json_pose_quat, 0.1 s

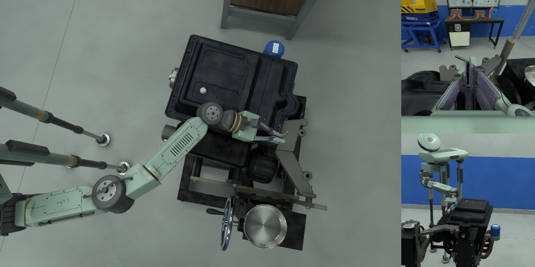R 506 833 1020, 72 61 -32, 65 -76 0, 4. Camera 476 552 1885, -14 9 -99, 56 83 0
{"arm": {"position": [0.506, 0.833, 1.020], "rotation": [0.203, -0.762, -0.278, -0.548], "gripper": 0.004}}

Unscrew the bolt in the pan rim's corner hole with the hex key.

{"arm": {"position": [0.507, 0.833, 1.016], "rotation": [0.206, -0.761, -0.282, -0.547], "gripper": 0.000}}
